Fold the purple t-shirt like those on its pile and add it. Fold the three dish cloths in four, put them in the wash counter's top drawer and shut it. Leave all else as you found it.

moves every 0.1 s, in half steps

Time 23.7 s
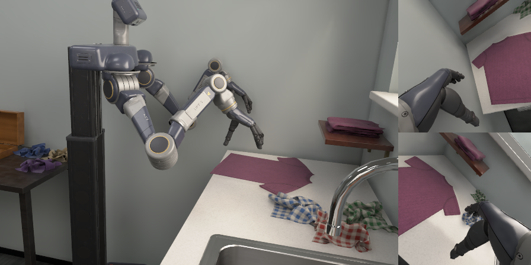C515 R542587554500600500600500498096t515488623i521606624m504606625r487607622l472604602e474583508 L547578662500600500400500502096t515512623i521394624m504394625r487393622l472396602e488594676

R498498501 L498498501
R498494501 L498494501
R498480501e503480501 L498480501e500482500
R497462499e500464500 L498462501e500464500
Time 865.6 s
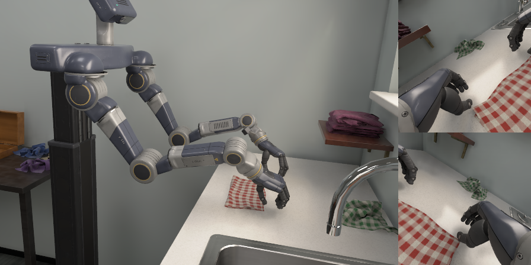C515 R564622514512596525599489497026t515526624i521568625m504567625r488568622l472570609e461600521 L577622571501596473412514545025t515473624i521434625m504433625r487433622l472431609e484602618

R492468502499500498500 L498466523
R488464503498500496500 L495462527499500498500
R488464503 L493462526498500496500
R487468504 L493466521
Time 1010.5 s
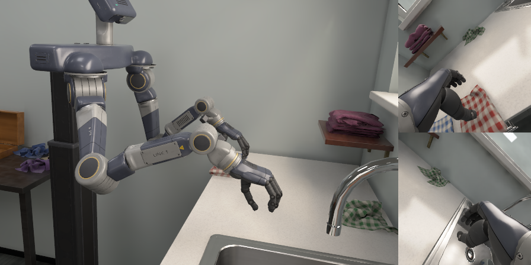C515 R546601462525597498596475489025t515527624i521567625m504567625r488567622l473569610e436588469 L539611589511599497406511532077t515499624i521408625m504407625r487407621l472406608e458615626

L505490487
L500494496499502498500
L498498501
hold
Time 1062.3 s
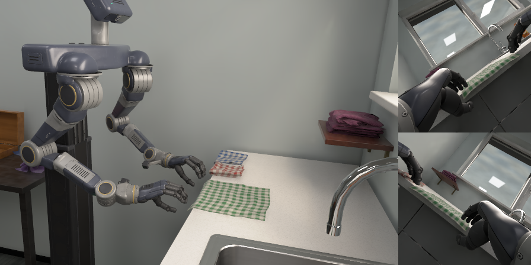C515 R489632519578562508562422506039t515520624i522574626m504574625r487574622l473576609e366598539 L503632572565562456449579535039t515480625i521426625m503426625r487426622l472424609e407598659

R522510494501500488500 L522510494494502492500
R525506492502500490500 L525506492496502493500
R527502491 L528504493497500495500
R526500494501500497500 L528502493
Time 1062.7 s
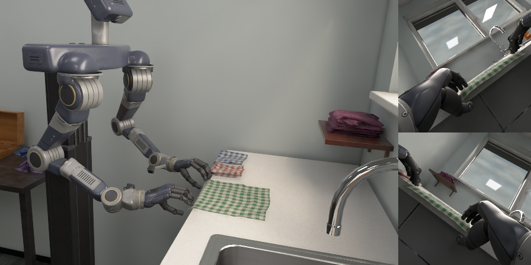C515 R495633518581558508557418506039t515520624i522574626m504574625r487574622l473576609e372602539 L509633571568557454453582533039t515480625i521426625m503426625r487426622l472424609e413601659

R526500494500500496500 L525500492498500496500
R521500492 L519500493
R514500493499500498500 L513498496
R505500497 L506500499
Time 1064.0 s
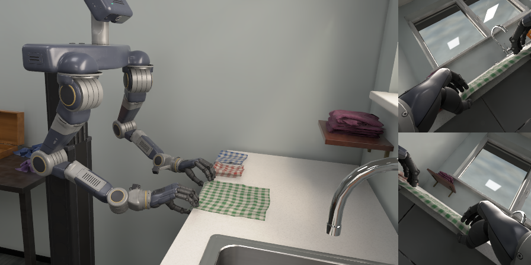C515 R499632517582557508556418505026t515524624i521565625m504566625r487566622l472568609e375605537 L513632570569556454454583532023t515472625i521434625m504434626r487434622l472433609e415604656

R499494498501498502500t500503500i500496500m500495500r500495500l500495500 L498494501t500495500i500505500m500506500r500505500l500505500
R500494500499498503500t500503500i500496500m500495500r500495500l500495500 L498494501501500502500t500496500i500505500m500506500r500505500l500505500
R500494500499500503500t500504500i500496500m500495500r500495500l500495500 L498494501502500504500t500495500i500505500m500506500r500505500l500505500
R498494501t500504500i500496500m500495500r500495500l500495500e491500491 L498494501t500495500i500506500m500506500r500505500l500505500
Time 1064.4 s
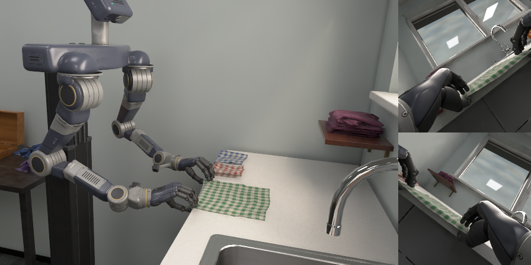C515 R499631517581558509558419506017t515528624i521560625m504560625r487560622l472561609e374605536 L513631570567558454452581533011t515467625i521440626m504441626r487440622l472439609e414604656

R498494501499500503500t500504500i500496500m500495500r500495500l500495500e493500490 L497494499501500502500t500495500i500506500m500506500r500505500l501505500
R498496501499500503500t500504500i500496500m500495500r500495500l500495500e495498494 L497496499t500495500i500506500m500506500r500505500l501505500
R497496499t500504500i500496500m500495500r500495500l500495500 L500496500501500502500t500495500i500506500m500506500r500505500l500505500
R497496499499500503500t500504500i500496500m500495500r500495500l500495500 L500496500502500504500t500495500i500506499m500506499r500505500l500505500
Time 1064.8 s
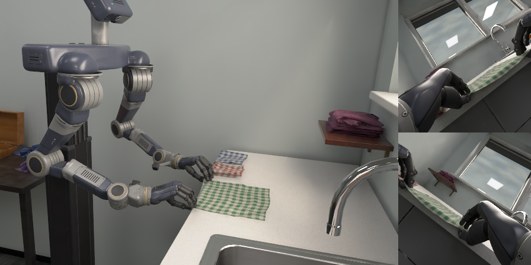C515 R499630517580559508559420506007t515533624i521556625m504554625r487554622l472555609e373605534 L513630570567559454451581533000t515461625i522446626m504448626r487446622l472445609e413604656

R497496499500500504500t500504500i500495500m500495500r500495500l500495500 L497496499t500493499i499507498m500506499r500505500l500505500
Rt500504500i500495500m500494500r500495500l501496500 L497498499503500501500t500492499r500505500l500504500
Rt500504500i500495499 Lt501490497i499507498
Rt500505500i500495499 L498500501501500502500t503475489i498515494m501507496
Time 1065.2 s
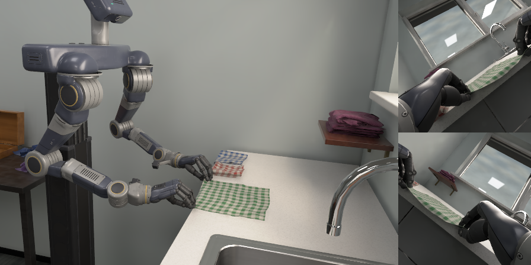C515 R499629517579561508561421506000t515535625i521551626m503550627r487548622l473550609e372605533 L513629570566561455450579534000t515460626i521447626m504451627r487452622l472450609e412604655

R500502500t500507500i500496499m501498499 Lt505462479i497523489m501512493
Rt500508499 Lt506457475i498525487m501513492
Rt501512496i499494498m501494497 Lt507459476
Rt503527489i498486494m501490495 Li497523488
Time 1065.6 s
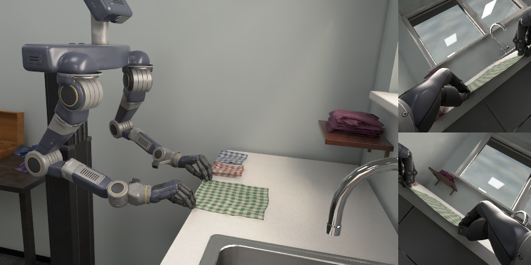C515 R499629517579561508561421506000t515537626i521550626m504551627r487547622l473549609e372605533 L512629570565561455449579534000t512456624i521450626m506447628r487453622l472451609e412603655

Rt505539479i497478489m501486492
Rt506542476i498476488m501485491
Lt508463478
Rt506536479
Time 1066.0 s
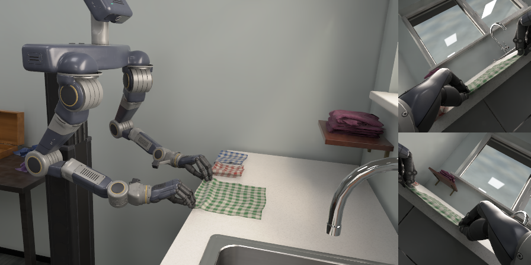C515 R499629517579561508561421506000t514543623i522551626m504549627r487547622l473549609e372605533 L512629570565561455449579534000t512455624i521450626m505448628r487453622l472451609e412603655

hold
hold
hold
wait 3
R500498500501500502500 L502496499
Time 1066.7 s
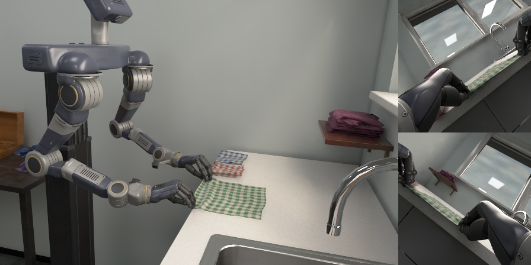C515 R499629517579561508561421506000t514543623i522551626m504549627r487547622l473549609e372605533 L512629570565561455449579534000t512455624i521450626m505448628r487453622l472451609e412603655

R502492499500500504500 L502492499501500502500
R502486499502500508500 L504486498503500505500
R504480498503500510500t506536479 L504478498503500510500
R505472497503500512500 L505470497503500512500
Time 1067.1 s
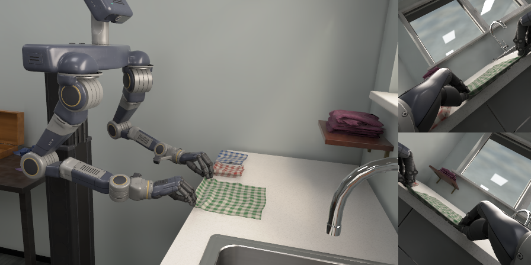C515 R500626517574566509566425505000t514544623i522551626m504549626r487547622l473549609e371605528 L513626570562566457445576535000t512455624i521450626m505448628r487453622l472451609e410604653

R508464498502500513500e497506453 L507466496504500513500
R511462499502500513500e509510473 L509466496504500513500
R511464499504500513500e521512501 L510468497504500513500
R512468497505500515500e532516520 L512468497504502513500
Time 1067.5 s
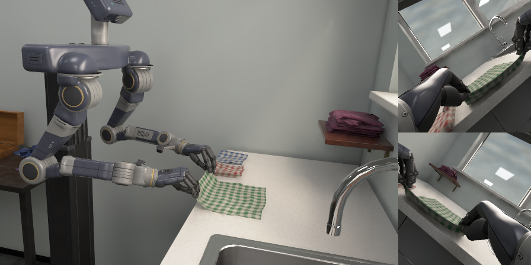C515 R502619516568573511573432504000t515544623i522551626m504549626r487547622l473549609e373607523 L515619569555573459438568538000t512455624i521450625m505447628r487453622l472451609e405607641

R516468497504500518500 L515466495504502518500
R520468495504500522500 L522466494506500522500
R524468490506502526500 L526466494508500525500
R530468488506502526500 L530468492506500526500
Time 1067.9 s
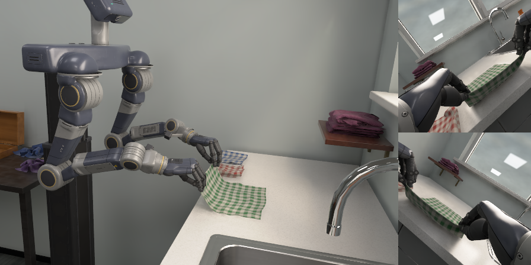C515 R506612515554583513583445501000t515544623i522551626m504549626r487547622l473549609e386613525 L520612568542583462427555541000t512455623i521450626m505447628r487453622l472451609e413613629

R534468488506500526500 L533470490506500526500
R535472490506500526500 L535472490508500525500
R535476490506500526500 L535476490508500525500
R538480490506500526500 L535480490506500526500
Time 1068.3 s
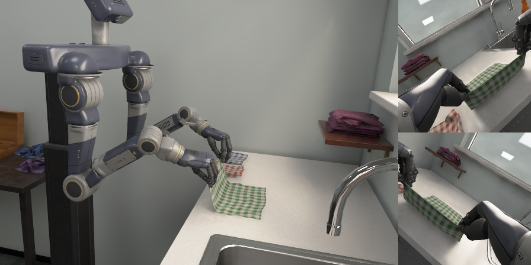C515 R514607512537591517593462499000t515544623i522551626m504549626r487547622l473549609e409618517 L528607566525591467418538543000t512455624i521450626m505447628r487453622l472451609e435618619

R538486490508500525500 L538486490506500526500
R538492490508500525500 L539492488508500525500
R539498488506500526500 L540498487508502525500
R540502487506500526500 L544500485506502526500e587476477
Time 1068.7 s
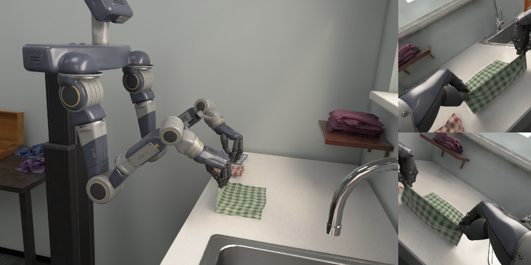C515 R522606510519596522598481497000t515545623i522551626m504548626r487547622l473549609e430615510 L536606563506596471413519545000t512454623i521450626m505447628r487453622l472451609e456615611

R542504486505500524500 L547504486506500526500
R545506487505500524500 L547506486507498523500
R545508487507500523500 L546508484507500523500
R542510486507500523500 L546510484507500523500
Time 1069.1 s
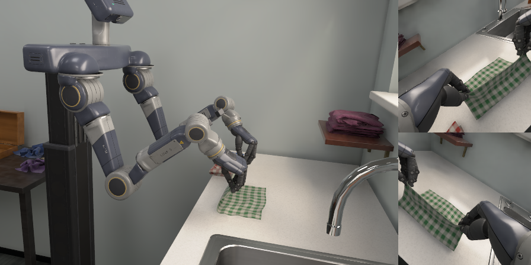C515 R532608507500596527600500497000t515545623i522551626m504548626r487547622l473549609e446609505 L546608560488596476411500546000t512454623i521450626m505447628r487453622l472451609e472608607

R539512488506500526500 L543512488505500524500
R538512490506500526500 L539512490505500524500
R536516491505500524500 L536516491507500523500
R534522492507500523500 L534522492507498523500
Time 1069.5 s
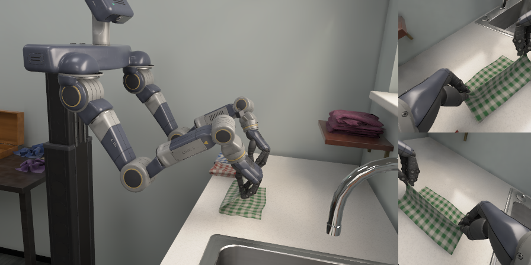C515 R540611505481593532598520498000t515545623i522551626m504548626r487547622l473549609e458600501 L555611558469593481413481545000t512454623i521450626m505447628r487453622l472451609e484599603

R531530491507500523500 L530530494507498523500
R530532492504500522500 L528532493507500523500
R524532495503500521500i496475487 L523532493505500520500
R518528496503502516500 L518528496503500516500
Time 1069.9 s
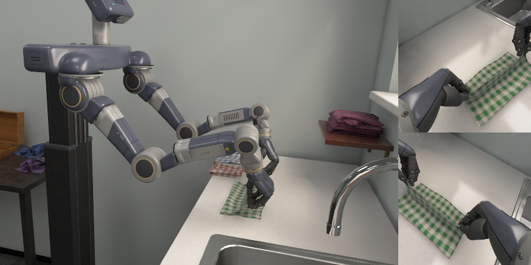C515 R546618504466587536593537499000t515546623i522551626m504549626r487547622l473549609e467591499 L560618556454587485418464544000t512454623i521450626m505447628r487453622l472451609e493590601

R513524496503502512500 L513524498504500513500
R510518497503500510500 L508518498503500510500
R506512499501500506500 L504512498501498506500
R502506499500500504500 L502508499502498504500
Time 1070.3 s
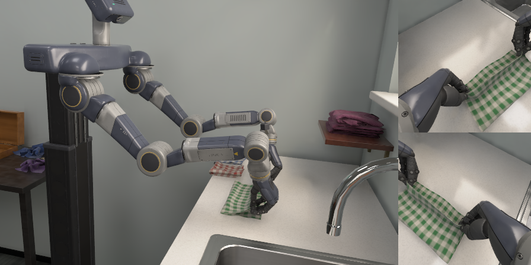C515 R548622503460584537590543500000t515546623i522552626m504549626r487547622l473549609e471585499 L562622556447584486420457543000t510453623i521451625m505444629r487453622l472451609e497584600

R498502501
Lm500520489
hold
hold
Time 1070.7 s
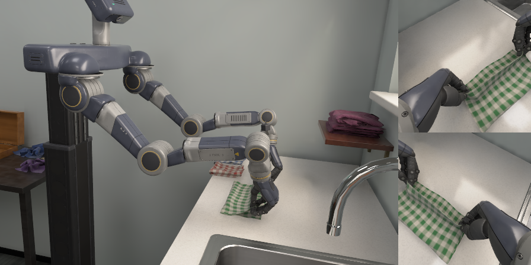C515 R548622503459583537590544500000t515546623i522552626m504549626r487547622l473549609e471585499 L563622556447584486420457543000t509451622i521451625m504445629r487453622l472451609e497584600

hold
hold
hold
R496498500
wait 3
R500500500 L501502502
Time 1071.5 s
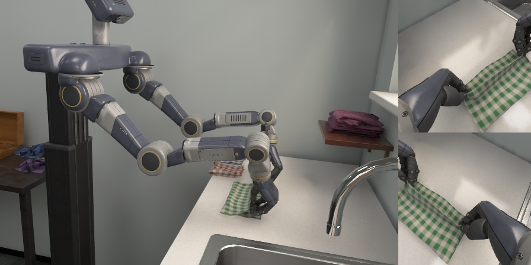C515 R548622503459584537590544500000t515546623i522552626m504549626r487547622l473549609e471585499 L562622556447584486420457542000t509451622i521451625m503445629r487453622l472451609e497584600

R502504499501500502500 L504506503499500503500
R506506499 L505508502500500504500
R506506499501500502500 L505508502502502504500
R504506498 L504506500501502502500
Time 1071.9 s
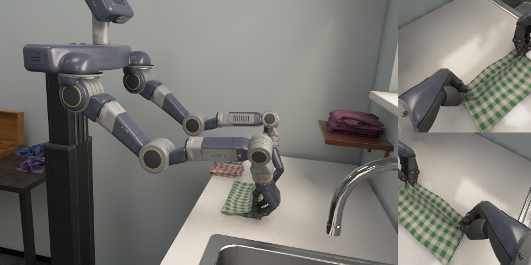C515 R549624503458583538589545500000t515546623i522552626m504549626r487547622l473549609e472583498 L564624555445583487422455543000t509451622i521451625m503445629r487453622l472451609e499581599

R504506498499500503500 L503506501501500502500
hold
hold
hold
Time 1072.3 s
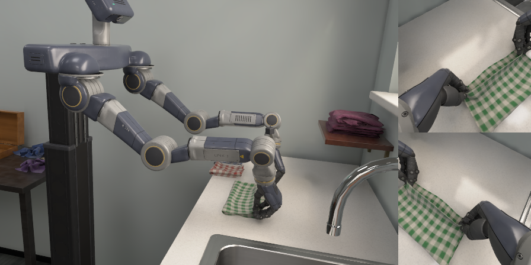C515 R550625502457582538589546500000t515546623i522552626m504549626r487547622l473549609e474581498 L565625555444582487422454543000t509451622i521451625m503445629r487453622l472451609e500579599

hold
Rt505529483i497478489m501489493r500502500l499501500 L496500502t510472483i498519490m502517490r500498500l500499500
Rt502511494i498493497m501500497r500508500l498508501 Lt508490494i499505497m501506494r500492500l499493501
Rt500489500i499508499m499512500r500515500l499516501 Lt506513501i500488501m502491498r499485500l500484501
Rt500481502i500513500m498515499r500518501 Lt506522503i500484501m503493497r500484500l501486500
